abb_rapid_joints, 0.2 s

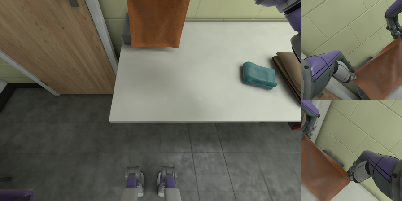R joints 109 31 -57 79 48 -68 31, 717 -133 1073, 27 5 -96, 94 17 28, 0, tips 15 37 125, 22 51 126, 5 50 125, -12 47 121. L joints 129 29 -92 77 60 -55 50, 717 78 1074, 28 -5 -96, -95 16 -28, 0, tips 15 -37 125, 22 -52 126, 2 -49 126, -12 -47 122. Torso joints 392. Base. Head 0 62. Camera 163 0 1252, 47 0 -88, 0 -100 0
T_ROB_R: MoveAbsJ [108.9,31.0,-57.4,78.9,47.7,-68.2,31.0], vmax, fine, tool0;
T_ROB_R: g_MoveTo 0.0;
T_ROB_R: Set_thumb [15.3,37.3,125.2];
T_ROB_R: Set_index [22.0,50.9,125.9];
T_ROB_R: Set_middle [5.4,50.3,125.2];
T_ROB_R: Set_ring [-12.3,47.2,121.4];
T_ROB_L: MoveAbsJ [129.3,28.7,-91.8,77.4,60.1,-55.3,49.8], vmax, fine, tool0;
T_ROB_L: g_MoveTo 0.0;
T_ROB_L: Set_thumb [15.3,-36.7,124.8];
T_ROB_L: Set_index [21.7,-52.4,126.3];
T_ROB_L: Set_middle [1.7,-49.1,125.8];
T_ROB_L: Set_ring [-12.1,-47.2,121.7];
Set_torso [392.3];
Set_base [0.0,0.0,0.0];
Set_head [0.1,62.1];

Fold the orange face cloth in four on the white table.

T_ROB_R: MoveAbsJ [105.2,34.4,-57.4,86.6,45.8,-68.9,35.0], vmax, fine, tool0;
T_ROB_R: Set_thumb [20.7,79.8,100.6];
T_ROB_R: Set_index [17.7,24.8,111.8];
T_ROB_R: Set_middle [4.8,38.4,118.9];
T_ROB_R: Set_ring [-12.3,47.4,121.1];
T_ROB_L: MoveAbsJ [128.0,31.9,-92.8,85.0,55.9,-56.1,55.5], vmax, fine, tool0;
T_ROB_L: Set_thumb [21.0,-78.6,101.8];
T_ROB_L: Set_index [17.9,-24.4,112.0];
T_ROB_L: Set_middle [5.6,-36.5,118.6];
T_ROB_L: Set_ring [-12.1,-47.8,121.8];
Set_base [-0.1,-0.2,0.0];
